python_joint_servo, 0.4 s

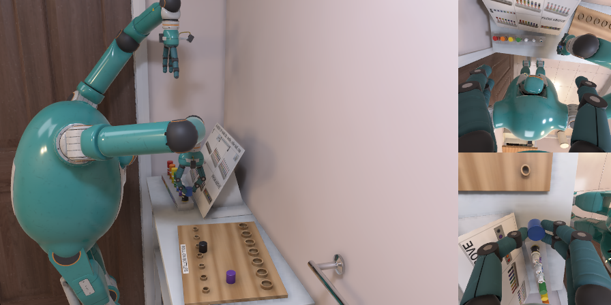R joints 95 65 -82 120 -79 81 81, 363 -160 131, -7 1 -100, -99 12 7, 16, tips 0 -17 145, 12 17 146, -12 16 146. L joints 148 37 -84 62 -42 114 -24, 339 -4 529, 0 0 -100, 0 -100 0, 126, tips 0 75 145, 12 -74 147, -12 -74 147. Torso joints 487. Base. Camera 30 -1487 723, 32 89 -32, 94 -33 3
right.servo_j([1.665, 1.131, -1.430, 2.094, -1.373, 1.411, 1.405])
right.gripper.move(0.016)
right.move_thumb(0.000, -0.017, 0.145)
right.move_index(0.012, 0.017, 0.146)
right.move_middle(-0.012, 0.016, 0.146)
left.servo_j([2.578, 0.639, -1.468, 1.075, -0.732, 1.986, -0.419])
left.gripper.move(0.126)
left.move_thumb(0.000, 0.075, 0.145)
left.move_index(0.012, -0.074, 0.147)
left.move_middle(-0.012, -0.074, 0.147)
torso.move(0.487)
base.move(0.000, 0.000, 0.000)

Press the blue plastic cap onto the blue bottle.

right.servo_j([1.740, 0.762, -1.412, 1.890, -1.372, 1.431, 1.510])
right.gripper.move(0.002)
right.move_thumb(0.000, 0.005, 0.135)
right.move_index(0.012, -0.001, 0.139)
right.move_middle(-0.012, -0.001, 0.139)
left.servo_j([2.581, 0.639, -1.467, 1.076, -0.731, 1.986, -0.417])
